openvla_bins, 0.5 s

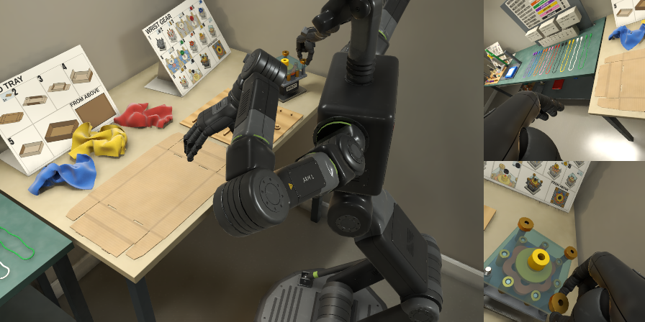R 241 -394 1915, -1 78 63, -56 -52 64, 13, tips 15 26 124, 15 62 125, 7 45 63, -10 43 56, -22 42 51. L -55 -29 1106, 3 77 63, 100 -7 4, 96, tips 15 12 123, 21 -106 124, 4 -106 125, -13 -107 122, -28 -104 102. Base. Camera 1069, -3 -77 -64

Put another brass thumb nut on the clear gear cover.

117 135 118 131 134 121 42 127 115 131 126 141 132 128 128 128 128 128 128 128 128 128 128 128 128 128 128 128 255 128 128 128 128 128 128 128 128 128 128 128 128 128 128 128 128 128 128
